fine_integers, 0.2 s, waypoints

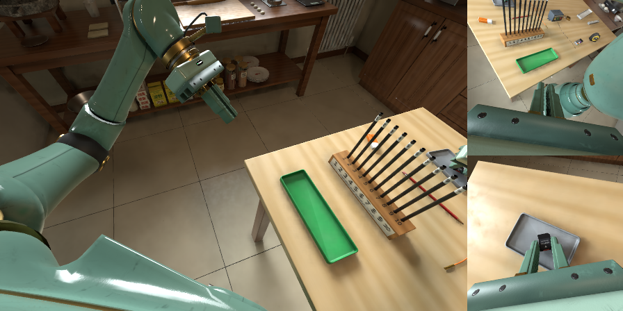R 703 -464 26, 52 -18 -84, -33 -94 0, 23. L 437 155 242, -14 -74 -65, -99 5 16, 6. Base. Camera 151 28 523, 55 23 -80, 38 -93 0
70275,-46359,2566,28788,-4888,8564,2279,43719,15500,24154,16880,-16428,5922,625,0,0,0

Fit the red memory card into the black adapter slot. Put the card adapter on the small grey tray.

70322,-46363,2096,28779,-4881,8568,0,43705,15487,24164,16884,-16436,5936,812,17,19,4
